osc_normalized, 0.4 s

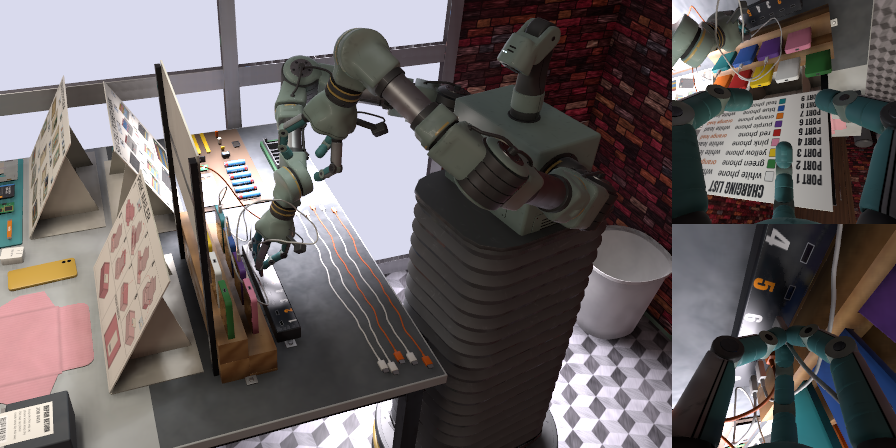R 539 -237 69, 31 -9 -95, 90 -29 33, 1, tips 0 -6 146, 7 6 147, -9 6 147. L 535 -10 473, 24 -28 -93, 2 96 -29, 62, tips 0 39 140, 34 -19 141, -34 -19 140. Base. Camera 1034 944 1116, -41 -70 -59, -87 49 3

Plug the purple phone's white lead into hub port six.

[0.000, 0.002, -0.003, 0.000, 0.000, 0.000, 1.00, 0.000, 0.000, 0.000, 0.000, 0.000, 0.000, 0.000, 0.000, 0.000, 0.000, 0.000, 0.000, 0.000, 0.000, 0.000, 0.12, 0.000, 0.000, 0.000, 0.000, 0.000, 0.000, 0.000, 0.000, 0.000, 0.000, 0.000, 0.000]
